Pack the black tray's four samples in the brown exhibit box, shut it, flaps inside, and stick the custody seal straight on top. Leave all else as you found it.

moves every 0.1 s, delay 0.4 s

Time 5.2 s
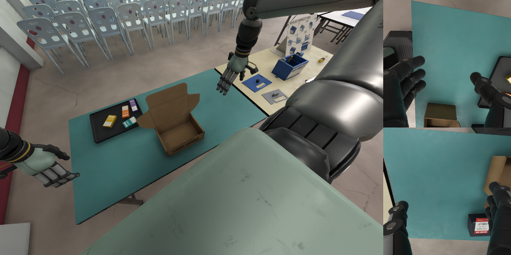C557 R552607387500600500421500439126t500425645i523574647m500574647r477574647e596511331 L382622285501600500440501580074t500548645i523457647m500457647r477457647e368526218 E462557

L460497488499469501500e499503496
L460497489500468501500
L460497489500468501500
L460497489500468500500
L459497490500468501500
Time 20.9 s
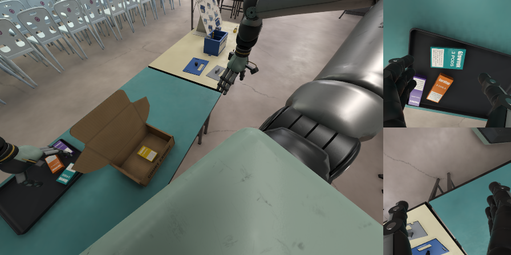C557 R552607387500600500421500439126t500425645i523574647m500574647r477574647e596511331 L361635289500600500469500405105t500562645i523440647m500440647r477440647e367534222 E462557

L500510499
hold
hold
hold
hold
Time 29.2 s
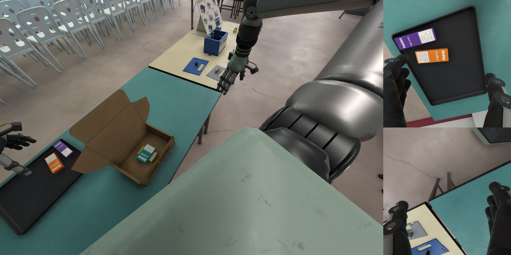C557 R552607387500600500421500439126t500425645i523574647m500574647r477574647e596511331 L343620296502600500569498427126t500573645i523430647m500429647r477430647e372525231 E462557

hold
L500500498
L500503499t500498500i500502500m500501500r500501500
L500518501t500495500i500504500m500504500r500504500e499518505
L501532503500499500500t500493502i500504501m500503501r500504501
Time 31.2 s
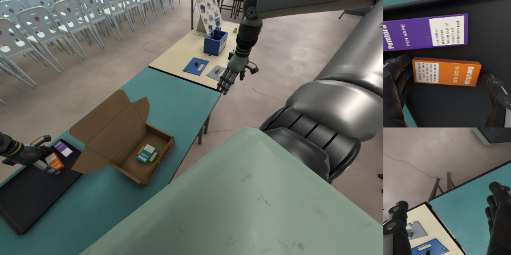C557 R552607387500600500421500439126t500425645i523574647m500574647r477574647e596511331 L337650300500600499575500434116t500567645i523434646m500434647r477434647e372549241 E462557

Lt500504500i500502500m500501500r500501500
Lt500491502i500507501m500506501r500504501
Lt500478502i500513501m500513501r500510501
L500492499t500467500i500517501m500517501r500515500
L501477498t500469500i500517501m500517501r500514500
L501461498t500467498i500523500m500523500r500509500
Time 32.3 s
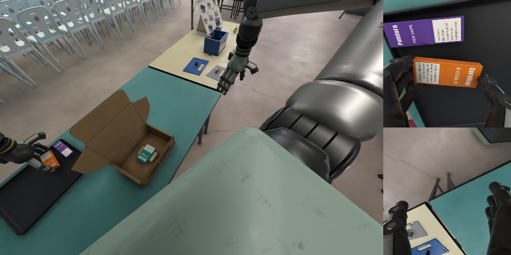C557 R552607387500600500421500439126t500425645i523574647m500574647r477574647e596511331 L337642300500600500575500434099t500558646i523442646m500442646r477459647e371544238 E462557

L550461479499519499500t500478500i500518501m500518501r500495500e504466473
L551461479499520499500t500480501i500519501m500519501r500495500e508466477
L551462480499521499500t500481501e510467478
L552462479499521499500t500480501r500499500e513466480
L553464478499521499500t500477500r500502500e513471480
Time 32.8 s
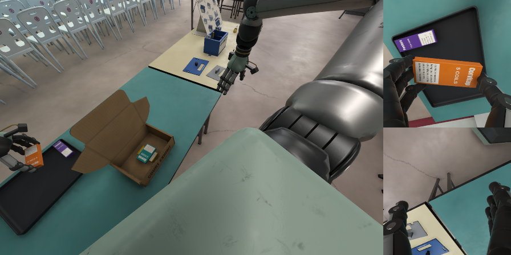C557 R552607387500600500421500439126t500425645i523574647m500574647r477574647e596511331 L352615294499600501560501420099t500558645i523442646m500442646r477457647e370525224 E462557

L555468476499521499500t500474500i500520501m500520501r500503500e516471481
L555476474499521499500t500473500i500521501m500521501r500503500e515475482
L558484472499521499500e510483483
L560495474499522498500e507490492
L563504482499523498500r500501500e506491506
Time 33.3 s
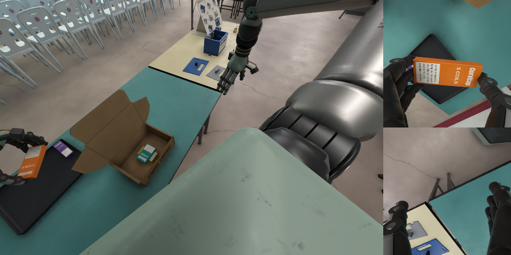C557 R552607387500600500421500439126t500425645i523574647m500574647r477574647e596511331 L380595283499600500524501403099t500559645i523442646m500442646r477454647e375507210 E462557

L561513497499522499500e506493529
L557521515499521499500
L550528531500518499500
L539532540500513498500
L531535543500509498500
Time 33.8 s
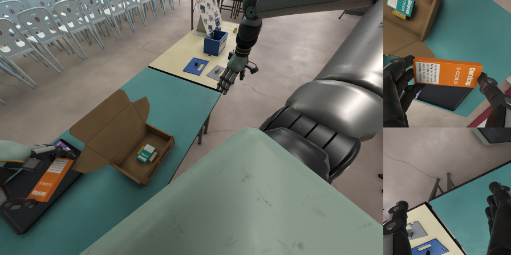C556 R552606387500600500421500439126t500425645i523574647m500574647r477574647e596511332 L411588271499600500484500401099t500558645i523442646m500442646r477456647e381498204 E462557

L523535544501505499500t500475500e519517560
L519537545501503499500e522520556
L517537545501502499500
L515540541501502500500
L512543533
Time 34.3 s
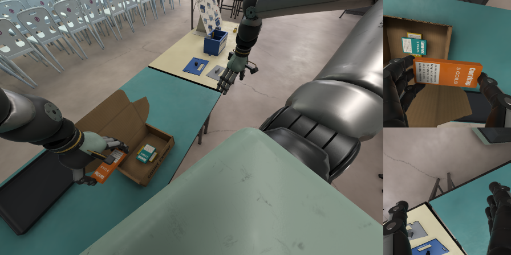C557 R552607387500600500421500439126t500425645i523574647m500574647r477574647e595511331 L435604286499600499456499410099t500558645i523442646m500442646r477456647e388500237 E462557

L508546522e513533531
L503546509e507532522
L501539501e502526514
L500526499e501518509
L500514499
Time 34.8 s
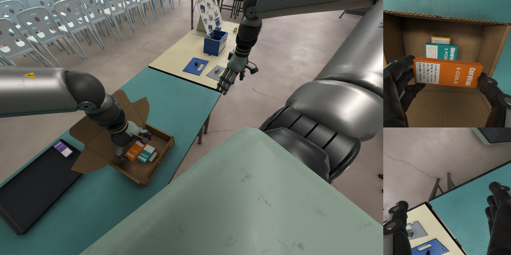C557 R552607387500600500421500439126t500425645i523574647m500574647r477574647e596511331 L444628310499600499453498412099t500559645i523443646m500442646r477456647e401517266 E462557

L500506499
hold
hold
hold
L500498499t500487501i500510501m500511501r500500499
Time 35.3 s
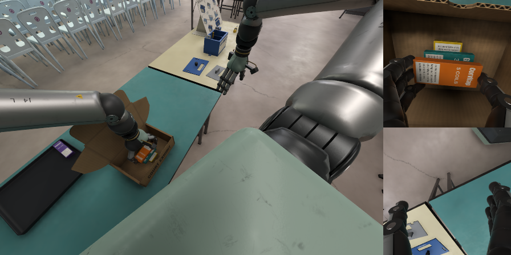C557 R552607387500600500421500439126t500425645i523574647m500574647r477574647e596511331 L445643311500600499453499412099t500559645i523443646m500442646r477456647e402525270 E462557

Lt500499500i500500501m500500501r500500501
L500498499t500501500i500499500m500499500r500499500
L500496499r500499500
L500487499t500501500i500500499m500500499r500498500
L500479498t500501500i500499500m500499500
L500483498500501500500t500504500i500495500m500495500r500493500
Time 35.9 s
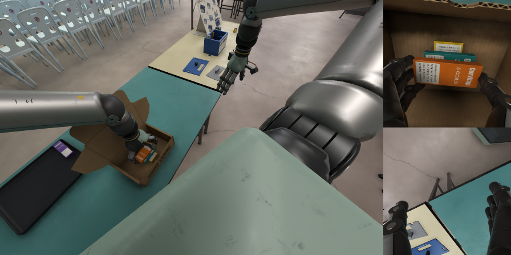C557 R552607387500600500421500439126t500425645i523574647m500574647r477574647e596511331 L445643311500600500453499412102t500560645i523441646m500440646r477455647e401525270 E462557

Lt500507500i500492501m500492501r500487500
Lt500509500i500491501m500491501r500482500
Lt500505500i500495500m500495500r500485499
Li500499500m500499500
L500494498t500492500i500502500m500503500r500502499
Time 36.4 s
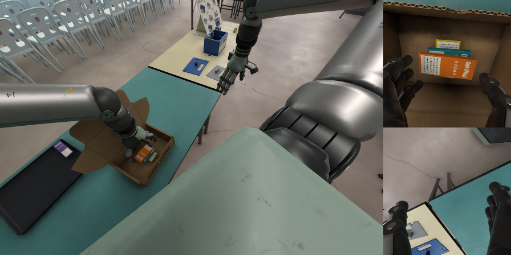C557 R552607387500600500421500439126t500425645i523574647m500574647r477574647e596511331 L445636311500600500452500412109t500563645i523437646m500436646r477451647e401521268 E462557

L499474497t500488500i500506500m500506500r500507500e500483491
L498455492t500487500i500508500m500508500r500510500e498470482
L494451478t500492500i500510500m500510500r500511500e490467471
L488454463t500495500i500510500m500510500r500511500e482469461
L484457454t500497500i500511500m500511500r500512500e478472453
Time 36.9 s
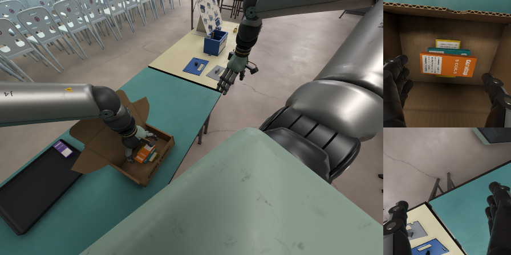C557 R552607387500600500421500439126t500425645i523574647m500574647r477574647e596511331 L445634311500600499452499412116t500565645i523432647m500432647r477437647e401521268 E462557

L482459450t500496500i500512500m500511500r500512500e478475447
L479462451t500495500i500512500m500512500r500512500e479480444
L473464453t500493500i500512500m500512500r500511500e479484438
L464467457t500492500i500511500m500512500r500505500e480491434
L455472465t500491500i500510500m500511500r500505500e483499437
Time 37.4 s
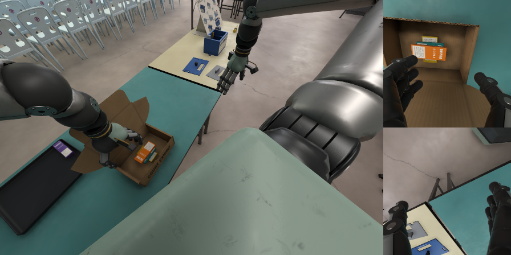C557 R552607387500600500421500439126t500425645i523574647m500574647r477574647e596511331 L439609295500600501452500412090t500555645i523447647m500447647r477453647e394504249 E462557

L445478480499501499500t500491500i500505500m500505500e487505450
L439485497t500491500i500504500m500504500
L438494514499501500500t500491500
L441502525499501501500t500494499i500506499m500506499r500504499
L443511530t500499500i500501500m500501500r500501500e499505523
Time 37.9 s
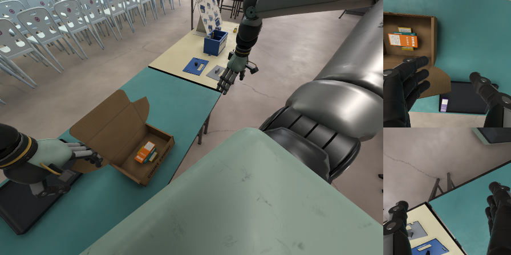C556 R552607387500600500421500439126t500425645i523574647m500574647r477574647e596511331 L420592274500600501452501413065t500546645i523464647m500464647r477465647e382497215 E462557

L445519531500501502500t500498500r500499500e499507529
L447525531t500498500e497513534
L450530531500501501500r500499500e497517537
L450533531e496524540
L450533532501501501500e496531541
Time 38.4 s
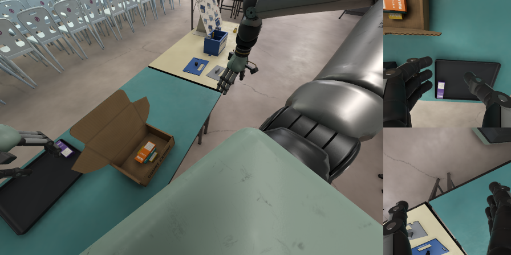C557 R552607387500600500421500439126t500425645i523574647m500574647r477574647e596511331 L389592285501600500450500413052t500537645i523468646m500468646r477468646e379502211 E462557

L451533532501501502500e498535542
L453533530501501502500e502538545
L456532527
L459532525500501501500
L468532521
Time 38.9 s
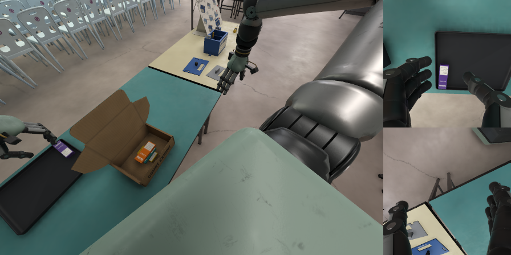C557 R552607387500600500421500439126t500425645i523574647m500574647r477574647e596511331 L362608303501600499449500414051t500536645i523467647m500467647r477467646e377512230 E462557

L478534515501501502500e516548536
L487524507e510538522
L496510500e505515508
hold
hold
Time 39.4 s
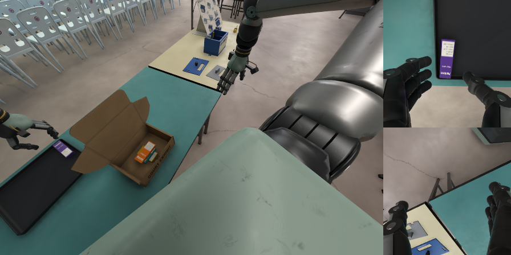C557 R552607387500600500421500439126t500425645i523574647m500574647r477574647e596511331 L342626317501600499448500415051t500535645i523467647m500467647r477467646e383532254 E462557

hold
hold
L500501498
hold
L501500497
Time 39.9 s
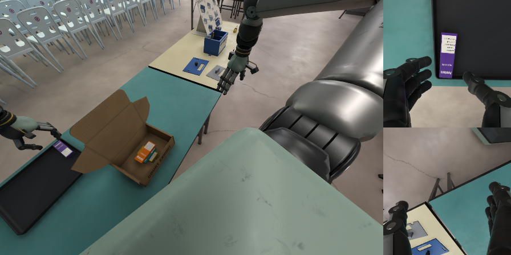C557 R552607387500600500421500439126t500425645i523574647m500574647r477574647e596511331 L340630318500600500447500415051t500535645i523467647m500467647r477467646e384540259 E462557

hold
hold
hold
L498516495500501500500
L496532491
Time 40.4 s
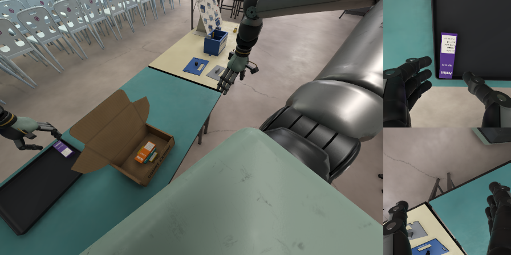C557 R552607387500600500421500439126t500425645i523574647m500574647r477574647e596511331 L340630318500600500447500415051t500535645i523467647m500467647r477467646e384541258 E462557

L497535492500501500500
L499528496e503525506
L500520498
L501513497
L499505493
L497501489
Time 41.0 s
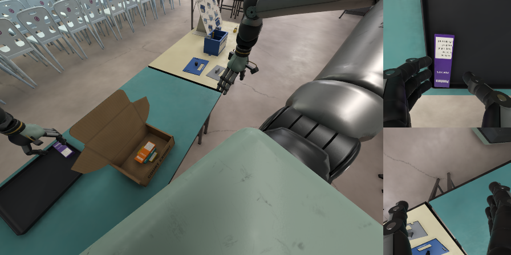C557 R552607387500600500421500439126t500425645i523574647m500574647r477574647e596511331 L339641316500600499446500416051t500535645i523467647m500467647r477467646e383547258 E462557

L496500488
L495500488
L496500488
L497499489
L500494495
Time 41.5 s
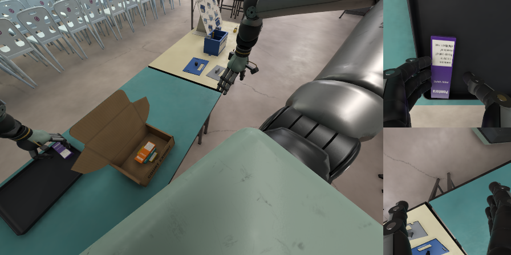C557 R552607387500600500421500439126t500425645i523574647m500574647r477574647e596511331 L338648314500600500446500416051t500535645i523467647m500466647r477467646e382552257 E462557

L502490501
L506488506
L507490507
L505494504
hold
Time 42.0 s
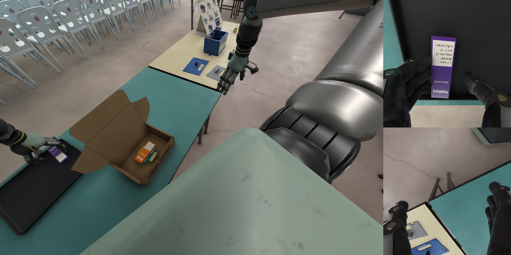C557 R552607387500600500421500439126t500425645i523574647m500574647r477574647e596511331 L336646310500600500446500416051t500535645i523467647m500466647r477467646e379549253 E462557

L500499498
hold
L500501498
L499508497500501500500
L498515496
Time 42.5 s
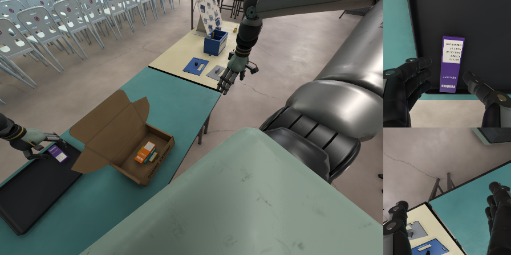C557 R552607387500600500421500439126t500425645i523574647m500574647r477574647e596511331 L338643313500600500446500416051t500535645i523467647m500466647r477467646e380548254 E462557

L499516497
L500513498
L500506498
hold
L501500498
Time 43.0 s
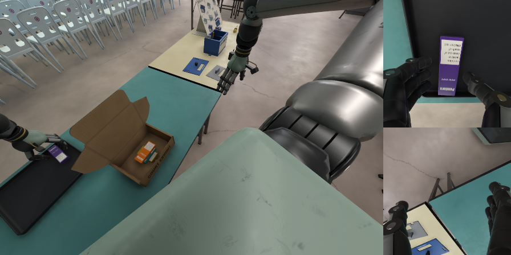C557 R552607387500600500421500439126t500425645i523574647m500574647r477574647e596511331 L337647312500600499445499416051t500535645i523467647m500466647r477467646e381551255 E462557

hold
Lt500498500i500502500m500502500r500501500
L500500498t500495500i500505500m500505500r500505500
L500502498t500491500i500509500m500509500r500508500
L501502498t500489500i500511500m500511500r500511500
Lt500488500i500512500m500511500r500511500
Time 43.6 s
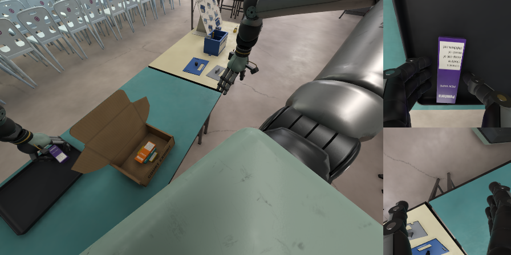C557 R552607387500600500421500439126t500425645i523574647m500574647r477574647e596511331 L337651312500600500445499416051t500535645i523467647m500466647r477467646e381553256 E462557

Lt500492498i500504499m500504499r500503499
Lt500484494i500506498m500508497r500507498
Lt500474488i500512496m500513495r500512496
L500499497t500473488i500514496m500515496r500514496
L500486497t500473488i500516495m500517495r500516495
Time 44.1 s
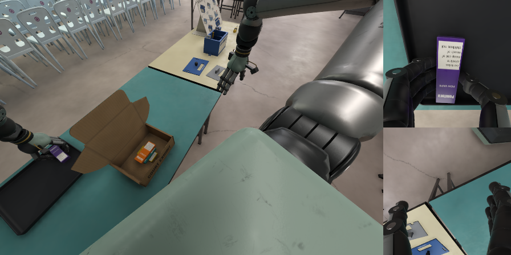C557 R552607387500600500421500439126t500425645i523574647m500574647r477574647e596511331 L337651313500600500445500416033t500526646i523476647m500476647r477476647e381554256 E462557

L501470498t500474489
L503455497500501500500
L506450494500503500500
L517449489500508500500
L530454482500513499500e487460466
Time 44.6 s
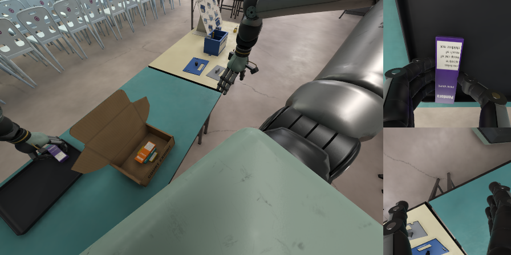C557 R552607387500600500421500439126t500425645i523574647m500574647r477574647e596511331 L337647312500600500445500416030t500524644i523476646m500476646r477476646e381552255 E462557

L540458476500517499500
L546463473500520499500
L549466473499522499500e499467466
L550465473499523499500e503466469
L549465473499522499500e507466472
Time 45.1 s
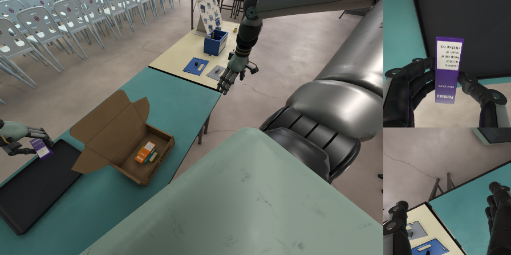C557 R552607387500600500421500439126t500425645i523574647m500574647r477574647e596511331 L346621307499600500433500426030t500524644i523476646m500476646r477476646e375533242 E462557

L549466473499522499500e509468474
L550468471499522499500e509475476
L552470471499522499500e512473476
L554476471499523499500e513475479
L555484470499522499500e509483482
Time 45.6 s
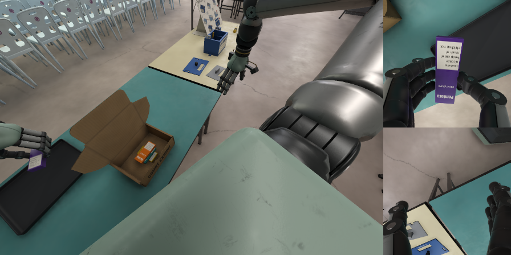C557 R552607387500600500421500439126t500425645i523574647m500574647r477574647e596511331 L375600292499600500407499463030t500524644i523476646m500476646r477476646e375511219 E462557

L557493472499523498500e506490489
L559500477499524498500e506491501
L559510492499524499500
L558518508499523499500
L551525524499520499500
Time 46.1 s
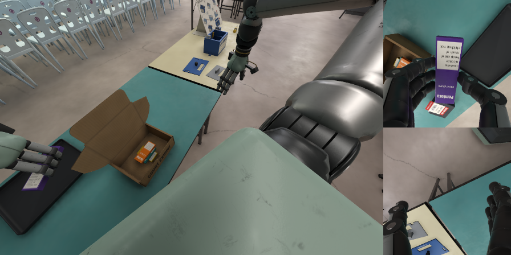C557 R552607387500600500421500439126t500425645i523574647m500574647r477574647e596511331 L401589277498600501400498500030t500524644i523476646m500476646r477476646e379501208 E462557

L543530535500516499500
L534534541500511498500
L527536542500506498500
L522538543
L518539543501501500500
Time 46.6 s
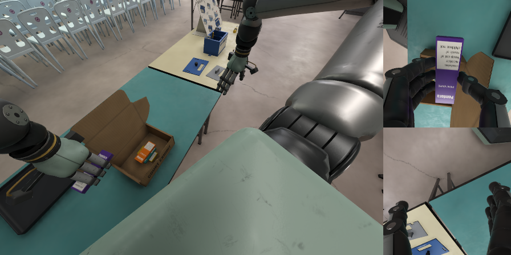C557 R552607387500600500421500439126t500425645i523574647m500574647r477574647e595511332 L430598280498600500408499540030t500524644i523476646m500476646r477476646e384497223 E462557

L515540539e522527544
L513542533e520529538
L508544520e512530529
L503542508e505529520
L501532501e502522512
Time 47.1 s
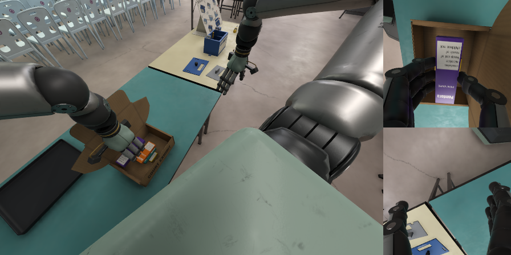C557 R552607387500600500421501439126t500425645i523574647m500574647r477574647e596511331 L443618303499600499412500548030t500524644i523476646m500476646r477476646e395508255 E462557

L500520499
L500508500
hold
L500500499
hold
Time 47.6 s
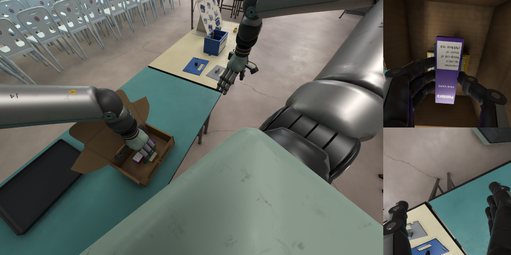C557 R552606387500600500421500439126t500425645i523574647m500574647r477574647e596511331 L446639310500600500412500548030t500524644i523476646m500476646r477476646e402523269 E462557

hold
hold
L499499499
L499498499
hold
hold
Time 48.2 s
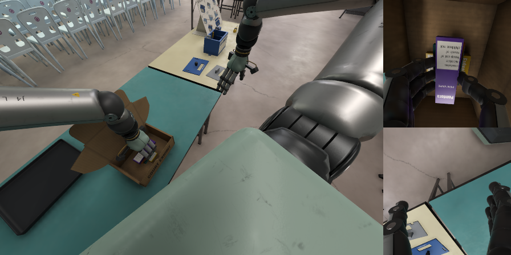C557 R552607387500600500421500439126t500425645i523574647m500574647r477574647e596511331 L446639310500600500412500548030t500524644i523476646m500476646r477476646e401523269 E462557

hold
Lt500487496i500508498m500509498r500509498
L500498499t500501500i500501500m500501500r500501500
Li500499500m500499500r500499500
L500496498
L500485498t500499500i500499500m500499500r500499500
L500471499t500500499i500499500m500499500r500499500
L500458499t500504500i500495500m500495500r500495500
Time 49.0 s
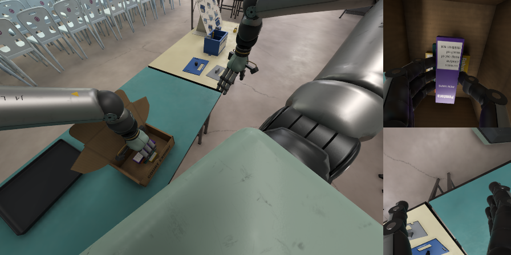C557 R552607387500600500421500439126t500425645i523574647m500574647r477574647e596511331 L446639311500600500412500548033t500526645i523476646m500476647r477476646e401523269 E462557

L500452498t500508500i500493500m500493500r500493500e501470484
L500469498
L500490499i500497500
Lm500499500
hold
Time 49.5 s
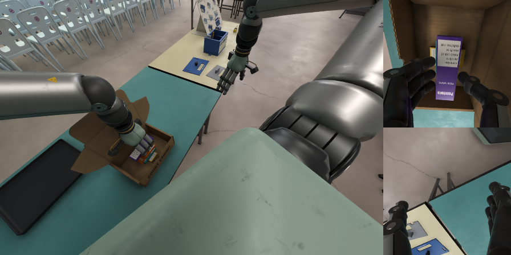C557 R552607387500600500421500439126t500425645i523574647m500574647r477574647e596511331 L446625310500600500412500548038t500528644i523472647m500472647r477472647e401516265 E462557

L500500498
B496495505
B489487513
B482478523
B476469531
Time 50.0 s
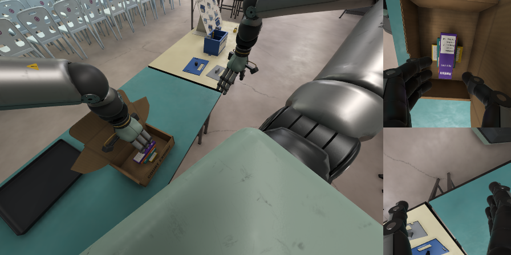C557 R552607387500600500421500439126t500425645i523574647m500574647r477574647e596511331 L446620311500600500412500548049t500534645i523468647m500468647r477467647e401511262 E462557

B470462538
B466456544
B463451549
B461448552
B461449551
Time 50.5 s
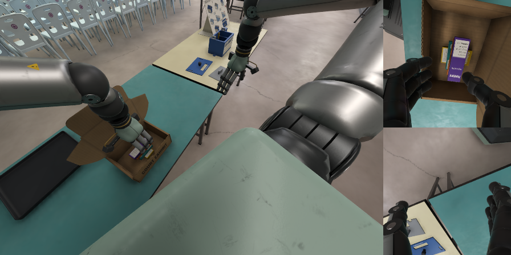C557 R552606387500600500421501439126t500425645i523574647m500574647r477574647e596511330 L447620310500600500412500548049t500534645i523468647m500468647r477467647e400511264 E462557

B462450550
B464453548
B468458543
B473465535
B478472528
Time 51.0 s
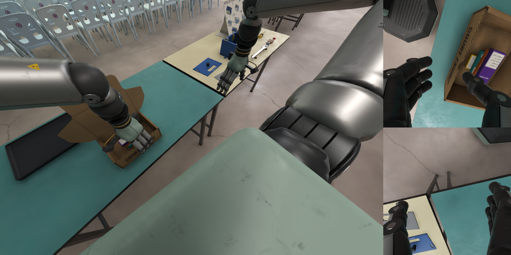C557 R552607387500600500421500439126t500425645i523574647m500574647r477574647e594511330 L446620311500600500412500548049t500534645i523468647m500468647r477467647e398511265 E462557

B485481520
B493491510
hold
hold
hold
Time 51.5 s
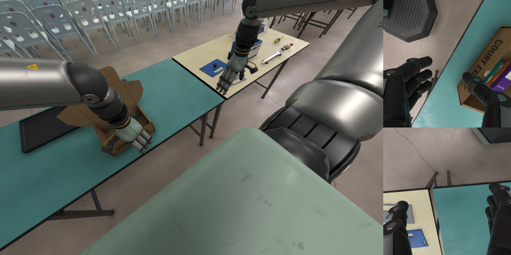C557 R551607387500600500421500439126t500425645i523574647m500574647r477574647e594511331 L445620311499600500412500548049t500534645i523468647m500468647r477467647e399511262 E462557

hold
hold
hold
hold
hold
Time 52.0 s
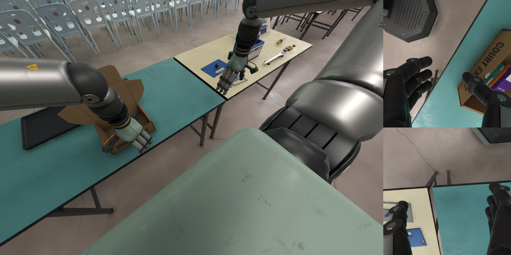C557 R552606387501600500421501439126t500425645i523574647m500574647r477574647e596511331 L446620310500600500412500548049t500534645i523468647m500468647r477467647e401511262 E462557

E503499
E520495
E550487
E585478
E611471
